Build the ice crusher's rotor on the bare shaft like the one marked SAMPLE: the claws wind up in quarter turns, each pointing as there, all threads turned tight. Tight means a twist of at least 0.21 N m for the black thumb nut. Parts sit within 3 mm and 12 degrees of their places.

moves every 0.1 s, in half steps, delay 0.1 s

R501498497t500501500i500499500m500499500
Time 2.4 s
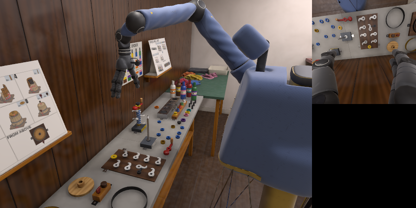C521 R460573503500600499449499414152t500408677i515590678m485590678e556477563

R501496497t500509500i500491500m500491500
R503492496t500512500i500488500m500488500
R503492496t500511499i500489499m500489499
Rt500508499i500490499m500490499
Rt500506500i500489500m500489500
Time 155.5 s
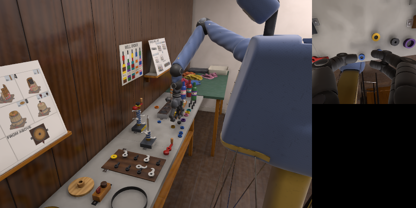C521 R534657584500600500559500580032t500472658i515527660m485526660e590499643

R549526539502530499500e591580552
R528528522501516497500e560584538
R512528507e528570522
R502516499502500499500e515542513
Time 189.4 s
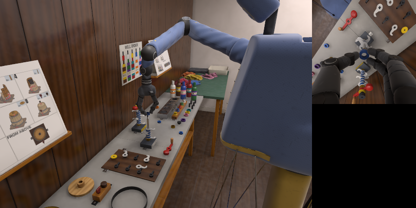C521 R483622541500600500406500467020t500476676i515518678m485518678e549497617

R502524499
R501532497e491520500
R500536496
R500546496
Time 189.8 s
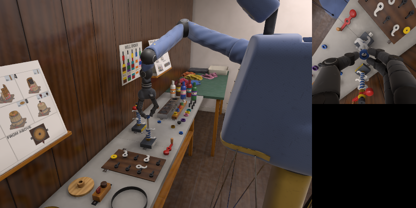C521 R483628541500600500406500467020t500476676i515518678m485518678e548501617

R501556497
R501562497
R501560497e484544499
R501546497e488532497
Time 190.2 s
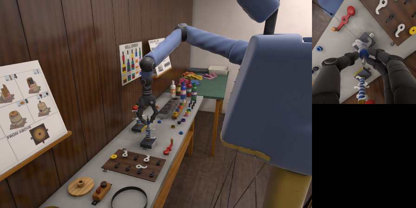C521 R483639540500600500406500467019t500476676i515518677m485517677e545509617

R500526496
R501510497
hold
hold
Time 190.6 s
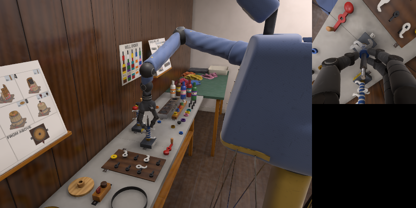C521 R483646540500600500406500467019t500476677i515518677m485517677e543513617

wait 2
Rm500499501
Rt500502499i500498499
Rt500499500i500501500m500500499
Rt500498500i500502500m500501499
Rt500497500i500503500m500503499
Rt500496500i500504500m500504500
Rm500504500
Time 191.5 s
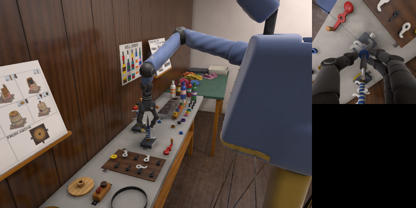C521 R483646540500600500406500467024t500473677i515520677m485518677e543513617

Rt500501500i500504500m500505501
Rt500501500i500504501m500505501
R503488492t500501500i500504501m500505501
R505476487t500499500
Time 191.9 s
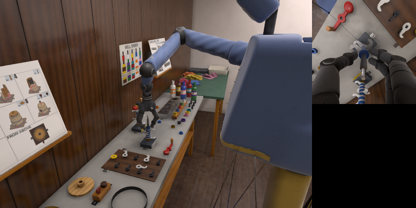C521 R483646540500600500406500467030t500472677i515525678m485525678e543513617

R511470468500502500500
R518472445500506500500i500501500
R518486421500508500500e464500462
R510504405500512500500e448510447
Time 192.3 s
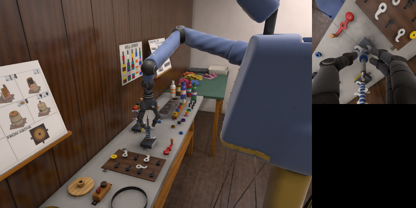C521 R485641532500600500405500470033t500471677i515527678m485527678e542511615

R502526391500516500500e436528435
R494542388500518500500e431546429
R489552388501518502500e430554422
R487554393499518503500e436560426
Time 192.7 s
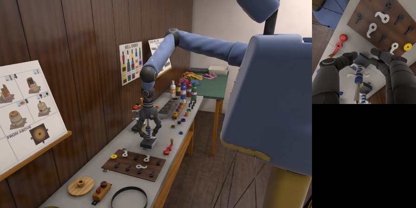C521 R485647510500600500402500481034t500471677i515527678m485527678e529515601

R489556406499516503500e447560434
R491552425498512501500e459550442
R495548452e475544465
R498538477499502503500
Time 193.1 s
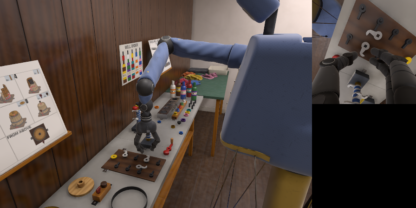C521 R483659493500600500400500491034t500471677i515528678m485527678e517526585

R501524493499502503500
hold
hold
hold
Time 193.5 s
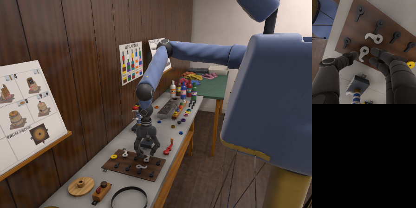C521 R483664491499600500400499492034t500471677i515528678m485527678e515531583

hold
hold
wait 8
R501518497
R502536495
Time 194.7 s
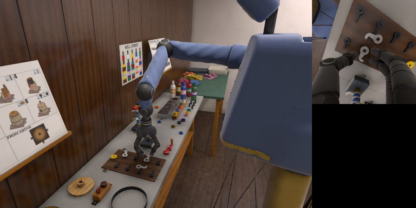C521 R483664491498600499400498492034t500471677i515528678m485527678e515531583

R502542495
R501532497
R501526497
R501520497e497512495
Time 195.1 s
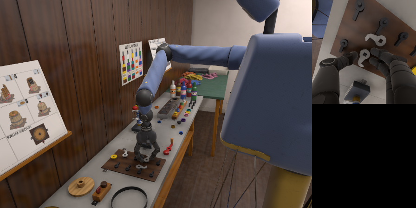C521 R483672491499600500400499492034t500471677i515528678m485527678e514537583

R501512497e498506496
hold
Rt500504500i500494500m500496500
hold
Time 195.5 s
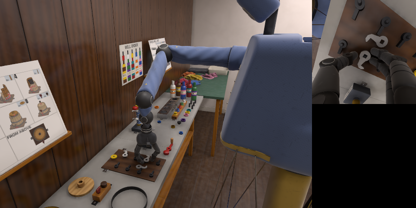C521 R483674491499600500400499492033t500471676i515527678m485527678e514538582

Rt500504500m500495500
Rt500505500i500494500m500495500
Ri500494500m500495500
Rt500505500i500499500m500501500
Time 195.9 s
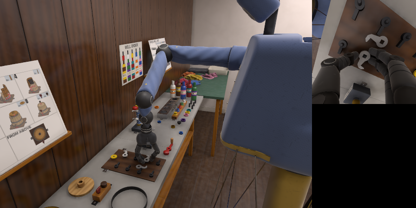C521 R483674491499600500400499492025t500475677i515521679m485522678e514538582

Rt500502499i500498499m500498499
Rt500505498i500495498m500495498
Rt500508497i500492497m500492498
hold
Rm500493498
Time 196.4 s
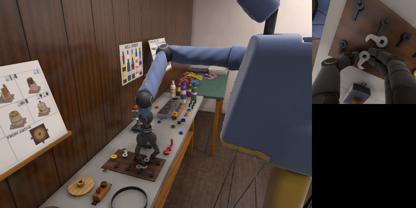C521 R483674491499600499400499492023t500476676i515520678m485522678e514538582

hold
hold
R502492499
R502482499
R502466499
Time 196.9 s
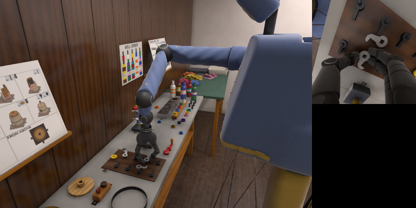C521 R483673491499600500400499492022t500476676i515520678m485521678e514538582

R500450500
R500430513
R498412529502500499500e522432527
R495400551e535424546
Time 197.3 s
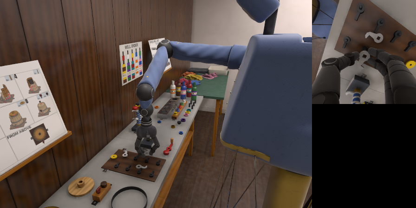C521 R483662493498600500400498492022t500476676i515520678m485521678e516532585

R494398562e545422554
R496400575
R497402577501500497500
R494402580
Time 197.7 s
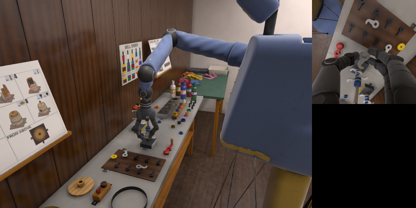C521 R482641507498600500400498492022t500476676i515520678m485521678e525515595

R492410581501498497500e561438553
R492424586e562444552
R493440588501500497500
R494468587
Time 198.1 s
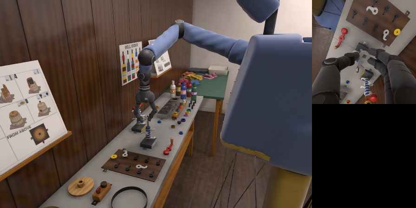C521 R480624525499600500400499491022t500476676i515520678m485521678e538502607

R494492580
R496504562
R497504541
R500502518e508500507
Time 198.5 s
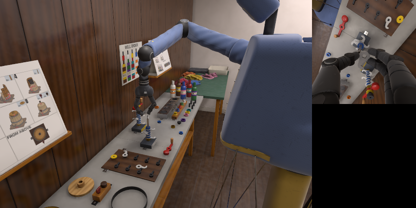C521 R479622541500600499400500491022t500476676i515520678m485521678e547501617

hold
hold
R501498497
hold
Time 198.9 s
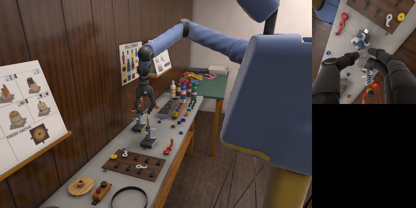C521 R479622543500600500400500491022t500476676i515520678m485521678e548500617

hold
hold
hold
hold
R516502488500506500500
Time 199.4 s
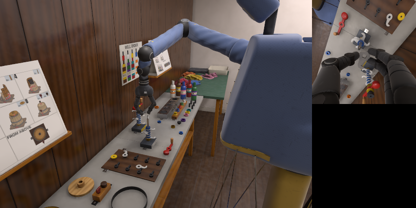C521 R479622543500600500400500492022t500476676i515520678m485521678e548500618

R528506480500510500500
R527510483500508500500
R515512489
R507516492
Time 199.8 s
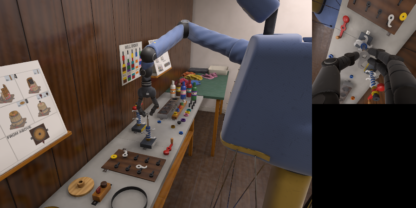C521 R483624540500600500400500497022t500476676i515520678m485521678e549502618

R502520495
R501524497
R501528497e493518499
R501524497
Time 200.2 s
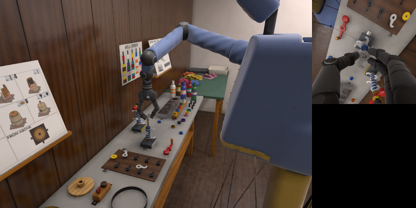C521 R484629540500600500400500497022t500476676i515520678m485521678e547505619

R501520497
R501528497
R501540497
R501548497
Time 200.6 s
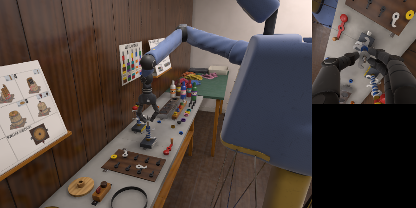C521 R484636540500600500400500497022t500476676i515520678m485521678e546508618

R501548497e488534499
R501538497
R501522497
R501508497
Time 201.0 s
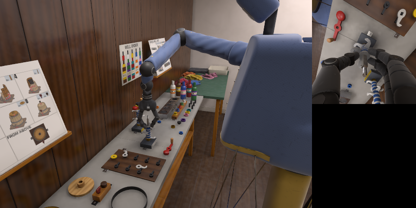C521 R483645540501600500400501497022t500476676i515520678m485521678e544515618

hold
hold
Rt500504499i500497499m500496499
Rt500499500i500499500m500499500
Rt500499500i500502500m500502500
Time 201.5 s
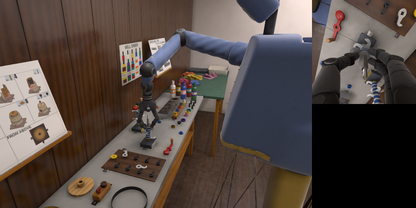C521 R483646540500600500400500497022t500476676i515520678m485521678e544516618

Rt500498500i500503500m500503500
Rt500497500i500504500m500504500
Rm500503500
R501498497t500499500i500504500m500503500
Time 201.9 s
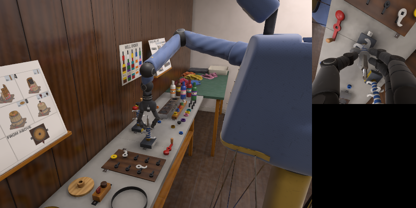C521 R484646540500600500400500497029t500472676i515523678m485524678e544516618

Ri500504500
R501490502i500502500m500501500
R500478509
R501468526
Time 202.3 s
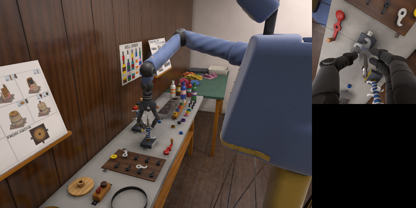C521 R484645540500600500400500497032t500472676i515527678m485526678e544516618

R502470550
R516474566e552480540
R541478567
R569482558500498500500
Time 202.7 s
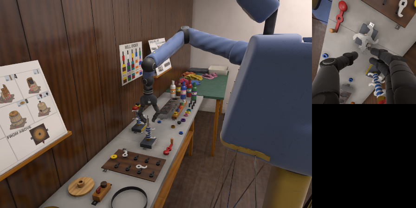C521 R486639552500600500400500497032t500472676i515527678m485527678e551512624

R598486549501496502500e587492558
R614498541501492502500e591500557
R619512537500490500500e593510556
R616530536500490500500
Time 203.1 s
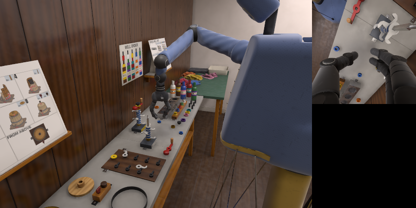C521 R506638562498600500400498493032t500472676i515527678m485526678e569509636

R611544534500492500500
R605560530502492499500
R600568528502492499500e575552542
R587570525500494500500e569552534
